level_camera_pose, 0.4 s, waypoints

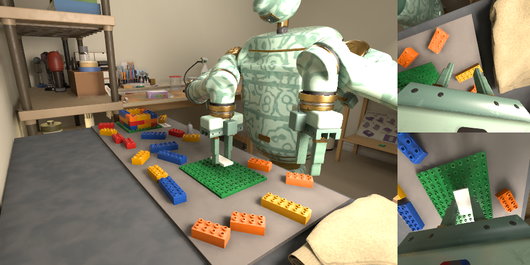R 64 268 618, 2 100 1, 85 -2 53, 31. L 233 218 469, 0 100 -1, 7 -1 -100, 48. Base. Camera 323, 0 30 95, 100 0 0
R516567404502600501585498553031 L558555367500600499507499400048 B500500500

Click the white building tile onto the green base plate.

R517569402502600500582499557000 L558554367
